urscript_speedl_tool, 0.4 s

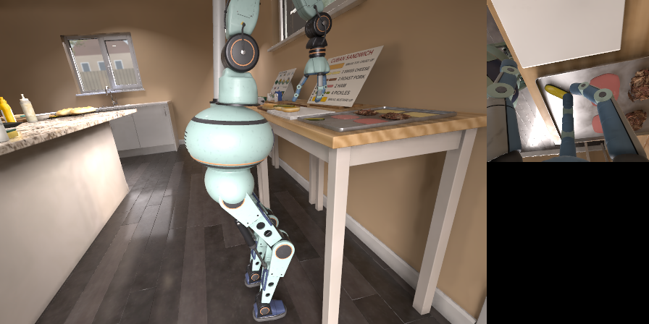R 286 67 907, 0 100 2, 87 1 -50, 59, tips 0 -89 144, 10 6 146, -10 6 146. Base. Camera 1028, -3 32 95, 100 9 0

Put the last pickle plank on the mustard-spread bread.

speedl(in_tool([-0.119, 0.089, 0.078, -0.01, -0.01, 0.00]), a=5)
rq_move(149)
set_thumb([0.000, 0.000, 0.000])
set_index([0.000, 0.000, 0.000])
set_middle([0.000, 0.000, 0.000])
set_base([0.000, 0.000, 0.000])
